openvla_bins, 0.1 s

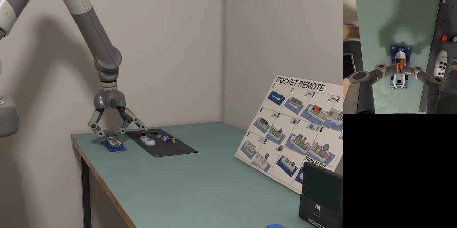R -219 78 1559, 0 95 32, 93 -12 36, 11, tips 0 -19 158, 30 124 157, 0 16 160, -30 124 157. Camera 404, -1 -98 -19

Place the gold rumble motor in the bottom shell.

143 128 123 125 116 125 19 128 128 128 128 128 128 128 128 128 128 128 128
